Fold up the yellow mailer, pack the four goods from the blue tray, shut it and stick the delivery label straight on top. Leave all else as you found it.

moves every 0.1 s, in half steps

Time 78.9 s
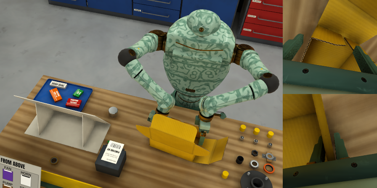C547 R523833482475592470410489542020e489746539 L582817472495599489484488402108e652746495

hold
hold
R494526498
R494530498
R493530500498500511500
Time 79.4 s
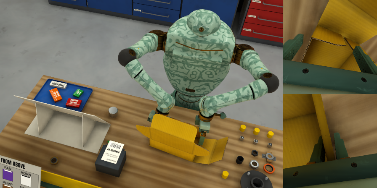C547 R523833482475592470410489542020e489746539 L582817472495599489484488402108e652746495

R490530500498500513500
R491528499497502512500
hold
hold
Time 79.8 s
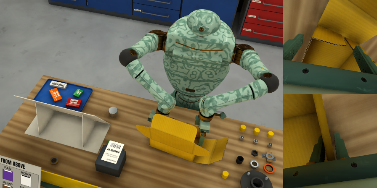C547 R523833482472592471410486541020e490745538 L582817472495599489484488402108e652746495

R494534498
R494536498
R493538500
hold
